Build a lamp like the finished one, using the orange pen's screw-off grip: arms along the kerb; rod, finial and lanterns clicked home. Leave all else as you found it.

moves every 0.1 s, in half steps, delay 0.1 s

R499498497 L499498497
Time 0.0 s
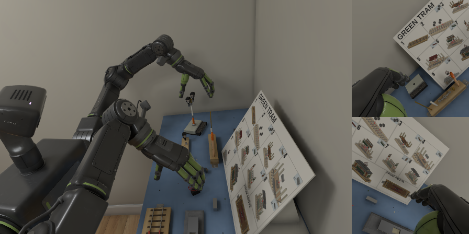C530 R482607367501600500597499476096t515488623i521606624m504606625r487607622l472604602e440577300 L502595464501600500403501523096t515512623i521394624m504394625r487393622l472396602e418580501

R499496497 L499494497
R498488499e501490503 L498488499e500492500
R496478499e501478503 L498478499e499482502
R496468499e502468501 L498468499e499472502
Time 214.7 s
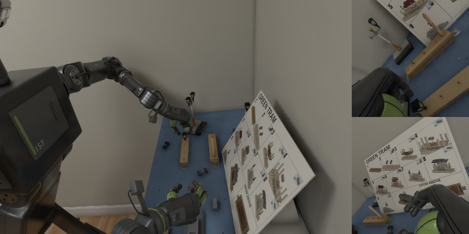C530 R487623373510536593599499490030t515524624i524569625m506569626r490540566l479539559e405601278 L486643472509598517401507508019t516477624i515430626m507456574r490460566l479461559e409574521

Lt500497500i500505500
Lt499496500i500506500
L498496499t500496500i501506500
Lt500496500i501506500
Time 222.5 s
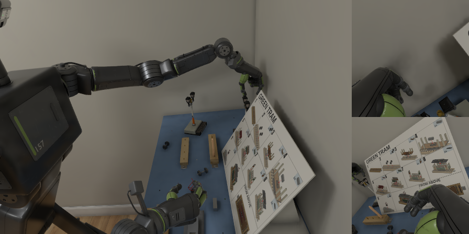C530 R487623373510535593599499490030t515524624i524569625m506569626r490540566l479539559e405601278 L560606477502600506400501506023t514479624i515427626m506456574r490460566l479461560e461573479

L499532502
L497536501t503498500
L499538502t504498500
hold
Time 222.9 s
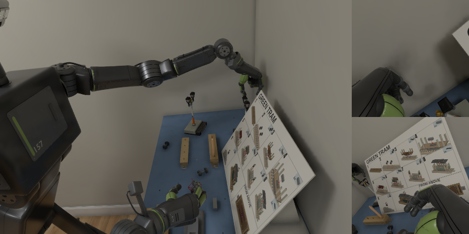C530 R487623373510535593599499490030t515524624i524569625m506569626r490540566l479539559e405601278 L559607477501600506400501506022t512479624i515427626m506456574r490460566l479461560e461573478

Lt506498501
hold
L498534504t507498502
L498522504
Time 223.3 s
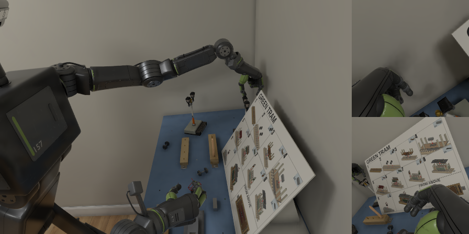C530 R487623373510535593599499490030t515524624i524569625m506569626r490540566l479539559e405601278 L559607477501600506400501506022t512479624i515427626m506456574r490460566l479461560e462573478

L500508504t508499501
L501486503
L497462501
L484446501t501500500
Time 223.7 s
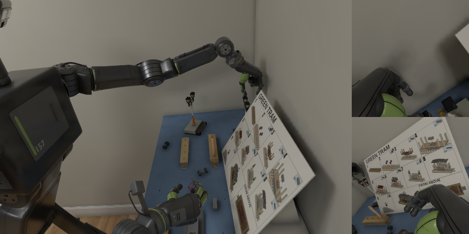C530 R488624373510536593599500490030t515524624i524569625m506569626r490540566l479539559e405601278 L560605477500600506400499506021t519478625i515427626m506456574r490460566l479461560e462572478

L464442504t497501500
L451452509t496501500e472502547
L447462512t496501500
L458474508
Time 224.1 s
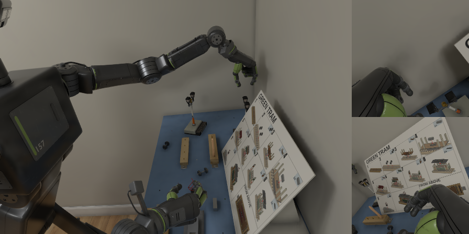C530 R487623373510535593599499490030t515524624i524569625m506569626r490540566l479539559e404601278 L552594479502600506400501506022t517479625i515427626m506456574r490460566l479461560e458572485

L473482504
L485488499
hold
hold
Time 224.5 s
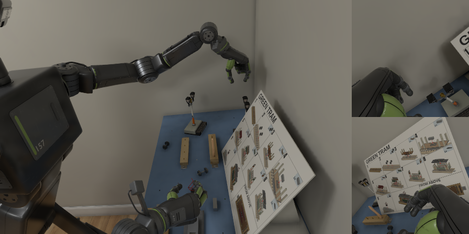C530 R488623373510536593599499490030t515524624i524569625m506569626r490540566l479539559e405601278 L547591480501600506400501506022t515479625i515427626m506456574r490460566l479461560e454573491

hold
hold
hold
hold
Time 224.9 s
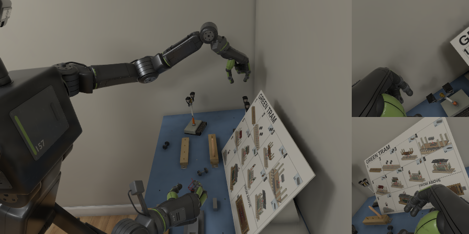C530 R487623373510536593599499490030t515524624i524569625m506569626r490540566l479539559e405601278 L547591480501600506400501506022t515479625i515427626m506456574r490460566l479461560e454573491

hold
hold
hold
hold
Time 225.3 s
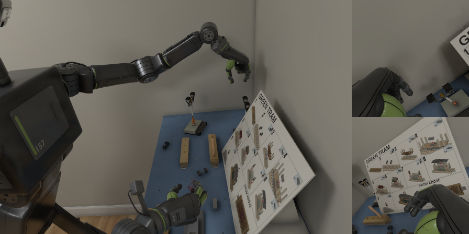C530 R487623373510536593599499490030t515524624i524569625m506569626r490540566l479539559e405601278 L547591480501600506400501506022t515479625i515427626m506456574r490460566l479461560e454573491

done
